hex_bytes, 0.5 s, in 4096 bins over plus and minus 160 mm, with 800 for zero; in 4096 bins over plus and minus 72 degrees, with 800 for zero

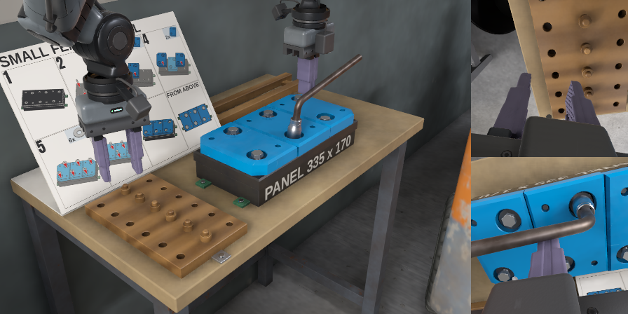R 133 367 940, 0 100 -1, -70 0 -72, 0. L -186 400 693, 0 100 0, 89 0 46, 40. Base. Camera 511, -1 48 88, 100 1 0

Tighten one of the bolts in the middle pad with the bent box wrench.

9D5C7E8038007FE7CBFFA800800800800800800933800800800
